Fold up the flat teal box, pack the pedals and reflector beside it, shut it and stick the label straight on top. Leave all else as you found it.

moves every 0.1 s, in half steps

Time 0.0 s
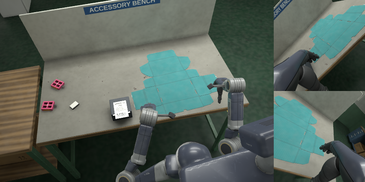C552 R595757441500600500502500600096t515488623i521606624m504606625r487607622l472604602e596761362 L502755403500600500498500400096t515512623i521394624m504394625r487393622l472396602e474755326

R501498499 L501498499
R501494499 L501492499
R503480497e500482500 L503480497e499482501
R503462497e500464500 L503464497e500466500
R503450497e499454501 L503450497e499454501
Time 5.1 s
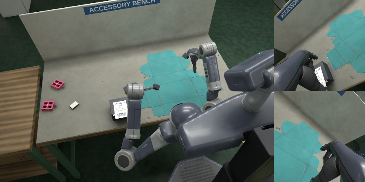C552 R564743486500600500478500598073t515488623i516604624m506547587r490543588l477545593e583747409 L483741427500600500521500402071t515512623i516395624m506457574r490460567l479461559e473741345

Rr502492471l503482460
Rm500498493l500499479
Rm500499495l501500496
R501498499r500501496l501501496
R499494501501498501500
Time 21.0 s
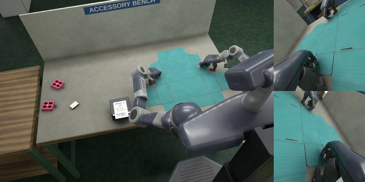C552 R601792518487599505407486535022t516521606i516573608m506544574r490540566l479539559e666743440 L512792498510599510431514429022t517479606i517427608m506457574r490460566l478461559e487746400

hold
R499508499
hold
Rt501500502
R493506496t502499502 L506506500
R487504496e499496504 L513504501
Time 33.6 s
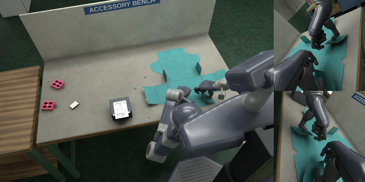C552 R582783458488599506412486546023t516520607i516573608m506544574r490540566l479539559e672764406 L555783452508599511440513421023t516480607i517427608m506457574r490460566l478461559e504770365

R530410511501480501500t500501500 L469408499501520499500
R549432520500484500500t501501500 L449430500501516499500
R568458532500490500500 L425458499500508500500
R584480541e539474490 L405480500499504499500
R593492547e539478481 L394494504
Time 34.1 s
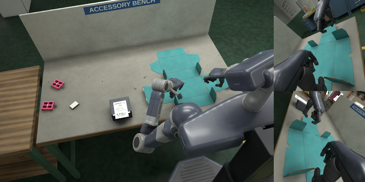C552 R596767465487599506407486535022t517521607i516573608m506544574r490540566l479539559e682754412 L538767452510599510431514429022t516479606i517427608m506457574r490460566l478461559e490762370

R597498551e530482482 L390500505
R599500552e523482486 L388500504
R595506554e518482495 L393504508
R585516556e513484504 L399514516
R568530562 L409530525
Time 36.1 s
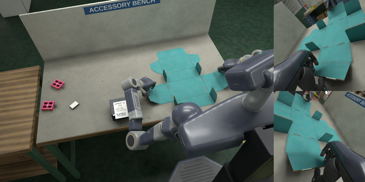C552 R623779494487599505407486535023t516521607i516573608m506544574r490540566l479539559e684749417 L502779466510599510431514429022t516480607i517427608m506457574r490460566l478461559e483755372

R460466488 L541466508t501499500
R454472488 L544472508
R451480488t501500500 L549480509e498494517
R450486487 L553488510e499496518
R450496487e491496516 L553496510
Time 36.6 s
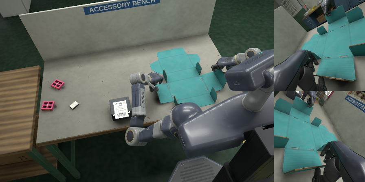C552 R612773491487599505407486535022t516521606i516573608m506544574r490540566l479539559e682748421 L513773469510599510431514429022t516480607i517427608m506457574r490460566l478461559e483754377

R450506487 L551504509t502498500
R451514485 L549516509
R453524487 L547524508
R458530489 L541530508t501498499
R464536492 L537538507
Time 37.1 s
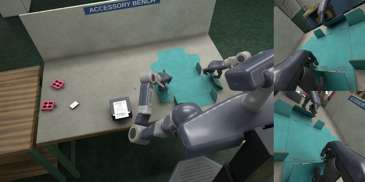C552 R597777488487599505407486535022t516521606i516573608m506544574r490540566l479539559e678751423 L527777472510599509431514429022t517479607i517427608m506457574r490460566l478461559e487757380

R476532491 L526532504
R488516495t501501501 L513516501
hold
hold
hold
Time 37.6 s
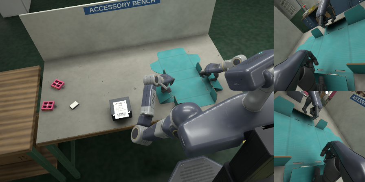C552 R594782487487599505407486535022t517521607i516573608m506544574r490540566l479539559e676753422 L531782473510599510431514429021t517478606i517427608m506457574r490460566l478461559e489758380

Lt500500501
R510490501 L493488496
R523472505 L481470494
R534462507e522478506 L468460490t500501500
R540462507t500500499 L461464489
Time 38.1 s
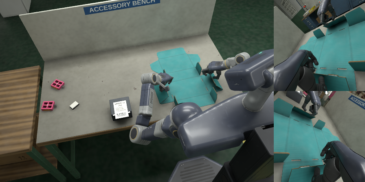C552 R598777489486599505407486535022t517521607i516573608m506544574r490540566l479539559e679750423 L527777472510599510431514429021t517478607i517427608m506457574r490460566l478461559e487757380

R547470508 L457472488e477484493
R550478508 L453478487
R537472507500498497500 L464472483499502501500t500498499i500502499
R511454499498498496500 L488454478497506503500t500493498i501507497m500500498r500500498l501500499
R474456490497498492500 L518456465494516503500t501487496i502512495m500500497r500500497l501500497
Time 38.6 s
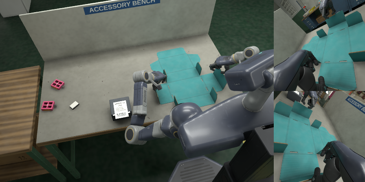C552 R608768490488599504407487534022t517521606i516573608m506544574r490540566l479539559e683746424 L517768468509599509429513430019t517477606i517430607m506457574r490460566l479461559e482752378

R432482476495496482500e480462558 L547480443490528505500t501484496i502514495m500500497
R405502468493494475500e461460573 L563500428487534505500t500503501i500499502m500500502r500500501l500500501
R398510467493492475500e443460578 L567504423486536503500t499508503i498492504m500500502l500500502
R402514465492492476500 L569504425486536503500
R411522467493494478500 L567506426486536506500m500500501l500500501e502496513
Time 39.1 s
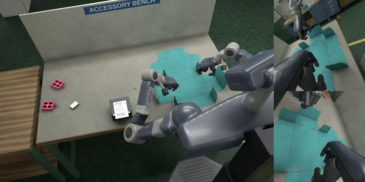C552 R588767484506600499405506529022t517521606i516573608m506544574r490540566l479539559e671735442 L531766452506600497413504451013t517473605i517433607m506457573r490460565l479461559e481752379

R432540476496496483500 L555518439489528506500t500501500i500501500e505502507
R464566486498498493500 L534538463493516502500t501495499i501507498m500500499r500500499l500500499e511514494
R487580494499498499500 L516540482497508500500t500498500i500502500m500499500r499500500l500500501
R497578497 Lt501491498i501507497m500500498r500499498l500500499
R501564499 Lt500501500i500501500m500500501r500500501l500500501
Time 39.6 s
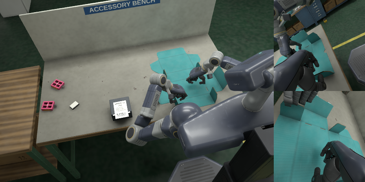C552 R576783479517598495405517526022t517521606i516573608m506544574r490540566l479539559e662740444 L541773440502599490405498468012t517473606i518434607m506456573r490460565l479461559e483754378

R501548499 L501500499t500496499i501506499m500500499r500500499l500500498
R501536499e498510493 L501500499t500503501i499497502m500500502r500500502l500500501
R501528499 Lt500502501r500500501
R504524496
R507522495t499500500
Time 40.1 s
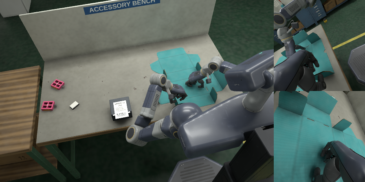C552 R575792480514599496405515526020t517521606i517570604m506544574r490540566l479539559e662743442 L541773440502599490405498468011t517472606i517434607m506457574r490460566l478461560e483754378

R507520495i499504504 Li500499500
Ri499504505
Ri498505506
Ri498506507
R507520495498500493500i498507507
Ri498508507
Ri498509508 L501500501
hold
Ri497510508
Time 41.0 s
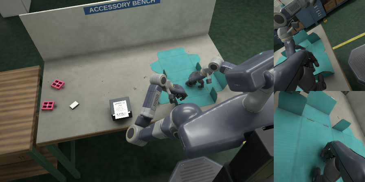C552 R575792480513599497404514526020t516521606i517569606m506544574r490540566l479539559e662743441 L541773440502599490405498468012t517472606i517433608m506457574r490460566l478461560e483754378

Ri497511507
L500502500t500496500i500504500
R507524495i497512507 L500514500i500505500
L500528500t500496500
Ri497513507 L500526500t500497500i500505500
R507524495 L499518501i500505500
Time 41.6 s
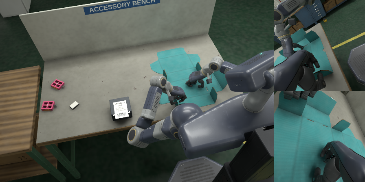C552 R575792480513599497404513526020t516521606i517570607m506544574r490540566l479539559e662743441 L541778440502599490405498468006t517468606i518438608m506457574r490460566l478461560e485756376

Ri497514506 L499510501i501505500
Lt500498500i501505500
Ri497514506 Lt500497500i501505500
Ri497514506 Lt500497500i500505500
Ri497515506 Lt500501500i500503500
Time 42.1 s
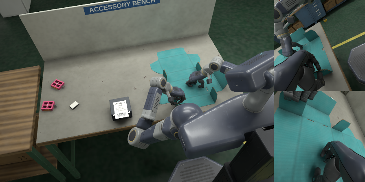C552 R575792480513599497404513526021t516521606i517571607m506544574r490540566l479539559e662743441 L541779440502599490405498468000t517465606i519445608m506457574r490460566l478461560e485756376

L500502500t501496497i501504497m500500499r500500499l501500499
Lt501489493i502510492m500500497r500500497l501500497
L500498503t503481489i504515488m500500497
Ri497516505 L498486514503500500500t503481488i503515488m500500497r500500497
L493476526504500501500t503480488i503517488m500500497r500500497l501500497
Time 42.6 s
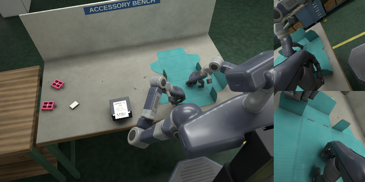C552 R576792479513599497404513526021t516522606i517571607m506544574r490540566l479539559e662743441 L541778441502600491405499468000t517463605i520448606m506457571r490460563l479461557e485756377

L490474534506500503500i504518487m500500497
L492476539507500501500t504480487i504519485m500500497r500500497
Ri498513506 L492480541507500501500t504479486i505521483m500500497r500500497l500500498
Ri498511506 L492484544507500501500
L491492546509498502500i505521481m500500497r500499497l500500498
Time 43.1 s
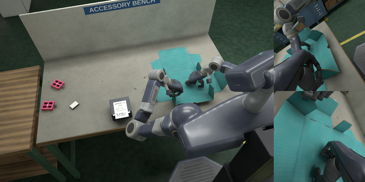C552 R575792480513599497405513527024t516521606i516576607m506544574r490540566l479539559e662743441 L539773452501600496405499469000t516462606i519448609m506456567r491460559l479461554e483751385

Ri498509506 L491502546509498502500e497486521
Ri498508506 L491512546509498502500i505522480m500500497l500499499e497488519
Ri498507506 L489520544509498502500
Ri499506506 L488528543506498503500t506479487i505521480m500499498r499499499l500499499
Ri499505506 L489536539506500503500
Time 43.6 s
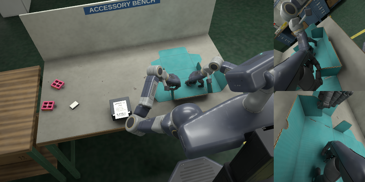C552 R575792480513599497405513527024t516521606i516576607m506544574r490540566l479539559e662743441 L537774462500600503405501468000t514462605i519448609m506456564r491459557l479460552e483748390

Ri499505506 L492542533506500503500
Ri499504506 L494544527504500504500t506484491i503517487r500499500l500499500
L496536513t503494498i501506497r501500500l500499500
Ri499504506 Lt501501500i500499501l500500501
Lt501502500i500498501r500501500l500501500
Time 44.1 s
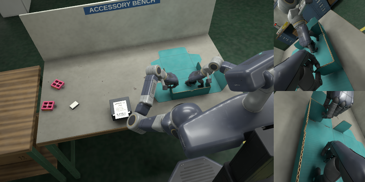C552 R575792480513599497404513526022t516522606i516574607m506544574r490540566l479539559e662743441 L535780470498600507405501468000t513462605i520448608m506455563r491458557l478459552e485749392

Ri499504506 Lt500504501i499496501
Lt500505501i499495500
Ri499503506 L501506499t501512501i498486499m500502505r500501504l500500502
Lt502512500i498485499m500501509l501501505
Lt503507500m500501509r500500507
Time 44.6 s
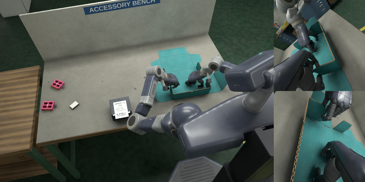C552 R575792480513599497404513527022t516522606i516574608m506544574r490540566l479539559e662743441 L535781470498600507405501468012t514474606i518435608m506457564r490460559l478460554e485749392

Lm500499513
Lm500499511l500500502
Ri499503505 Lm499499510r500500502l500500502
L500504494497500500500m499499508r500500502
L491476492l500500502
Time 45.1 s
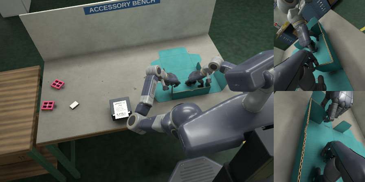C552 R575792480513599497404513527022t516522606i516574608m506544574r490540566l479539559e662743441 L535780470499600507405501468017t516475606i517430608m506456577r490460565l479461558e485749392

Ri499502505 L481446491499500499500t500505501i499496500
L461442489501502490500t500505500m500500499
L443460486502504483500m500501495e479492475
L424480482502504477500t500502500m500501494e483500465
L414492481502504472500m500500497e488506465
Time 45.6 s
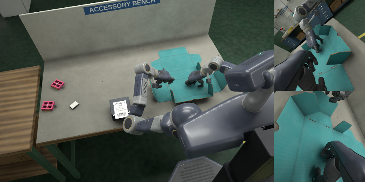C552 R575792480513599497404513527022t516522606i516573608m506544574r490540566l479539559e662743441 L522769467510599508405512470024t517480606i516426608m506456576r490460566l478461559e480747388

L411498481501504469500m500500498e492506471
L417498481502504472500e492500482
L451498488502502483500
L486500495
Ri499502504
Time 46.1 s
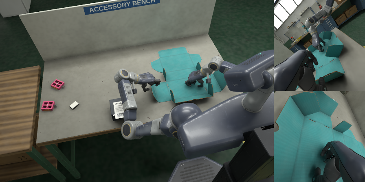C552 R574792480513599497405513527022t516522606i516573608m506544574r490540566l479539559e662743441 L506768463530595510409532473024t517481607i516426608m506456574r490460566l478461559e479748383

L504500501
L503502503499502501500t500497500i500504500
L502518510499504501500t500496500
Ri500501504 L502532518499506501500i501505500
L501538523499506501500t501496500i501505500
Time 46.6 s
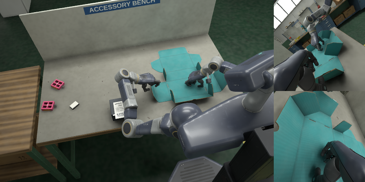C552 R575792480513599497405513527022t516522606i516573608m506544574r490540566l479539559e662743441 L506772465529595508408531475019t517477607i517430608m506456574r490460566l478461559e479747385

L501534520500506503500i501505500
L505526513500504506500i500505500
L506518505498502509500t500498500i500505500
L509512502498500511500t500497500i500505500
L509510502499500510500t500496500i501506500
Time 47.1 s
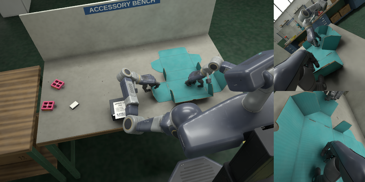C552 R574792480513599497405513527022t516522606i516573608m506544574r490540566l479539559e662743441 L507778468524597506406525477011t517473607i518437608m506457574r490460566l478461559e480746389

L507506501498500509500t500496500i501506500
L506502500498500509500t500496500i501506500
L504498498499500507500t500497500i500506500
L503498500499500507500t500497499i500506499
L504498501499500507500t500496500i500506499
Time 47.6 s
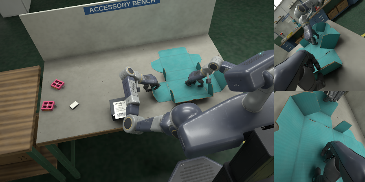C552 R575792480513599497405513527022t516522606i516573608m506544574r490540566l479539559e662743441 L507779468518598504404518477003t517468607i518444609m506457574r490460566l478461559e480746389

L506500500499500507500t500496500
L506500500497500506500t500496500
L507494501498498509500t501496497i501504497m500500499e493488505
Ri500500504 L519474503496500513500t502489493i503510493m500500497r500500497l501500498
L529454504497500519500t503482488i504516487
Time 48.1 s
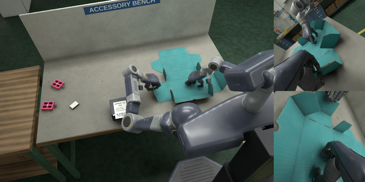C552 R574792480513599497405513527022t516522606i516573608m506544574r490540566l479539559e662743441 L509777469509600502403509477000t518465606i519449607m506456573r490460565l479461559e479743391

L538446505497500519500t503480487i504517486m500500497l501500497
L546448506496500516500t503478487i505518486m500500497r500500497
L550452508496500513500i504518486l500500498
L557458509496500513500t503478486m500500497r500500497l500500498
L561466510498498511500r499500497l500499498e507470539
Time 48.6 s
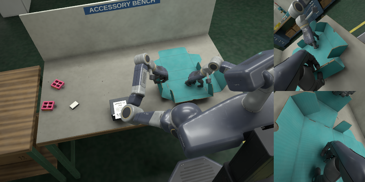C552 R574792480513599497405513527022t516522606i517573608m506544574r490540566l479539559e662743441 L520764470493600499403493477000t518465607i520452608m506454572r491460561l479461555e479736399

L566476511496498510500i504517484m500500497l500499498
L568484511496500510500m500500497r500499497l500499498
L566494511496500510500t502482489i503513488m500500498r500499498
L544500508t501494497i501505496m500501499r500500501l501500500
Lt500501500i500499500m500502500l500500501
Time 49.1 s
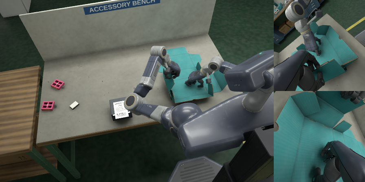C552 R574792480513599497405513527022t516522606i516573608m506544574r490540566l479539559e662743441 L534759473483598496404482477000t517465607i520452608m506450572r490459558l478459553e483730409

Lt500502500i500498501m500502500
Lt500504500i499497501
Lt500504499i499496501
L503500500t499512499i498483499m500502500r500500502l500500502
Lt499514500i498481499r500501503
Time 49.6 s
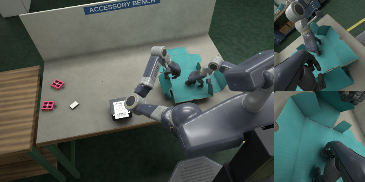C552 R574792480513599497404513527022t516522606i516573608m506544574r490540566l479539559e662743441 L535760473484599496404484477008t517472607i519445609m506452573r490460560l478459554e483730409

Lt499510501i498485499
Lt500501500m500502500r500500502l500500502
Lt501494499r500500502
Ri500500503 Lr500500502
L497494500t500496500m500501501r500500502l501500501
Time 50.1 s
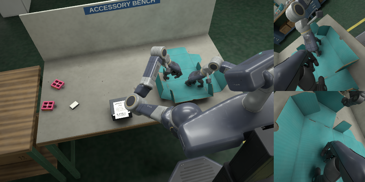C552 R574792480513599497405513527022t516522606i516573608m506544574r490540566l479539559e662743441 L535760473484599496404484477019t517477606i517430608m506455573r490460564l478460557e483731409

L480466501503500500500r500500502l501500501
L464436507506500497500m500501501
Ri500500504 L459434527514500488500r500499501l500501501e483470498
L463452550520500483500
L472480566519498485500
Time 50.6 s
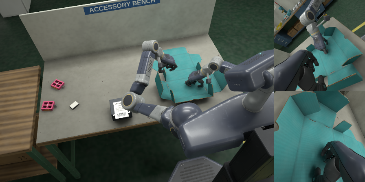C552 R575792480513599497405513527022t516522606i517573607m506544574r490540566l479539559e662743441 L526747479492600505403493475017t517475607i517430608m506456574r490460566l478460559e480725408

L485504576515498489500l500501501
L500530584508500497500
L507548587503500503500t501497500i501503500
L508558583502500504500t501496498i501504498l501500500
L508564572t500498500i500503500
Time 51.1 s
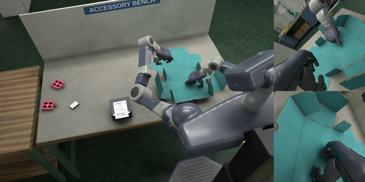C552 R575792480513599497404513527022t516522606i517573607m506544574r490540566l479539559e662743441 L525756502495599512403499475014t517473606i517432608m506457574r490460566l478461559e491723419

L506578546503500503500t500497498i500504498m500500499r500500499
L504588520t500500501i500500501m500500501r500500501e523520507
L502560504t500498499i501504499m500500499r500500499
Ri500500505 L500520500t500502501i500499501m500500501r500500501
hold
